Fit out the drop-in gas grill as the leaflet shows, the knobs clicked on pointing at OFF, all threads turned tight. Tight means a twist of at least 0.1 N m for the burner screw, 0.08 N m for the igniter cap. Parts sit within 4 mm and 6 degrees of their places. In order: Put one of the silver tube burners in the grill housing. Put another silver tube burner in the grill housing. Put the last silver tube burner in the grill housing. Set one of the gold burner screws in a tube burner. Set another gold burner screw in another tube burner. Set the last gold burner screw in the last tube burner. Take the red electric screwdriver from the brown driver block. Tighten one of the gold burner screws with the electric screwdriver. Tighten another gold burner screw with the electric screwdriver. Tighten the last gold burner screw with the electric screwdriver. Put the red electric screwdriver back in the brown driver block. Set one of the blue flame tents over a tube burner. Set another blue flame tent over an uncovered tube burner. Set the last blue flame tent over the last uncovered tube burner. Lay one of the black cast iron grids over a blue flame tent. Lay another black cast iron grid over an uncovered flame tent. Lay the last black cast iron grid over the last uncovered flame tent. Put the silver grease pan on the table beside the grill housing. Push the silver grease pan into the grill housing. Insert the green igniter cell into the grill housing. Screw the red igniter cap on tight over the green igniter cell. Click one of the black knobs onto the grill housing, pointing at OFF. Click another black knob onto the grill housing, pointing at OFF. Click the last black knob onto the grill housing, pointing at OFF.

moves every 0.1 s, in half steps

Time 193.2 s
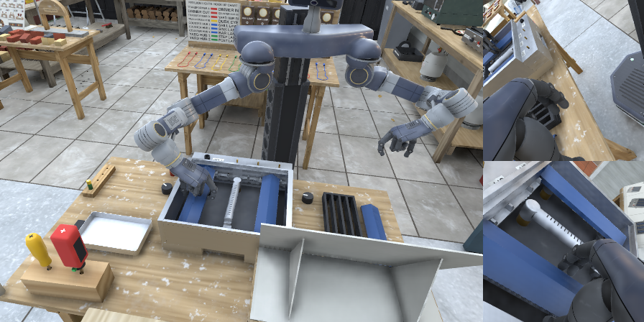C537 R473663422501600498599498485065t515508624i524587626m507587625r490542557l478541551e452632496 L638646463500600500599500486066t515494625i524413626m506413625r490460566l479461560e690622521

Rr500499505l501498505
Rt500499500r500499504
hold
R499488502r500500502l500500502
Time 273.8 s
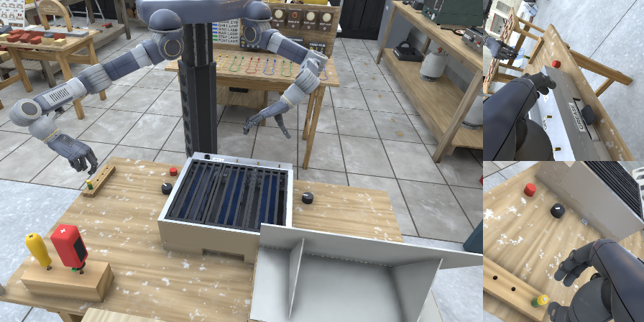C537 R376662446500600500599500489028t515525624i523568626m506568625r490540566l478539560e369613518 L530648486495594466599500486096t515531612i521376612m504375614r488375609l471380589e581607568

hold
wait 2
L501500502
L501502502
hold
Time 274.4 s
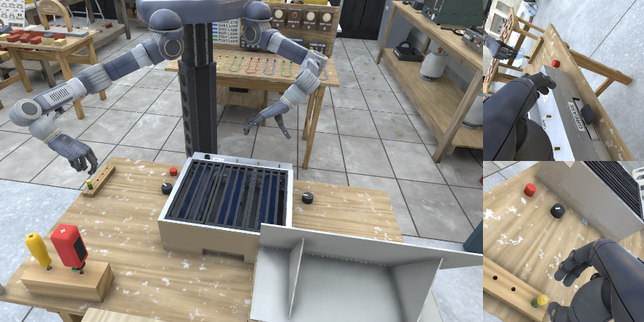C537 R376662446500600500599500489028t515525624i523568626m506568625r490540566l478539560e369613518 L530649486495594466599500486096t515531612i521376612m504375614r488375609l471380589e581607568

hold
hold
R499528502
R498558499
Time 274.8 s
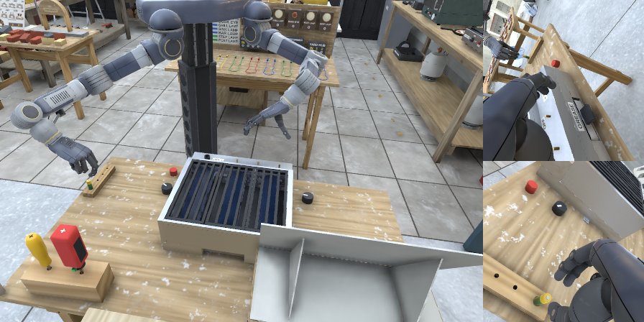C537 R376666446500600500599500489028t515525624i523568626m506568625r490540566l478539560e370614518 L530649486495594466599500486096t515531612i521376612m504375614r488375609l471380589e581607568

R498558499
R500542500
R501522502
hold
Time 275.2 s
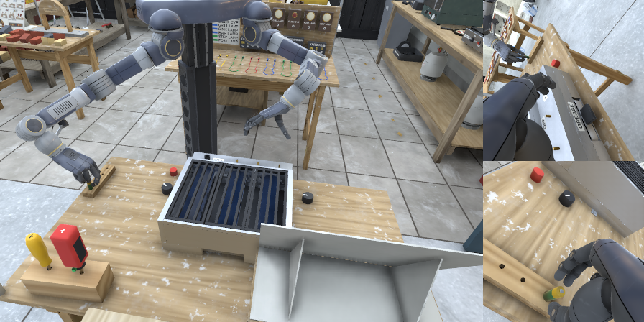C537 R375674446500600500599500489028t515525624i523568626m506568625r490540566l478539560e373617516 L530649485495594466599500486096t515531612i521376612m504375614r488375609l471380589e581607568

hold
hold
Rt500503501i500495500m500496500
Rt500504501i500494500m500495500
Rt500505500i500494500m500495500
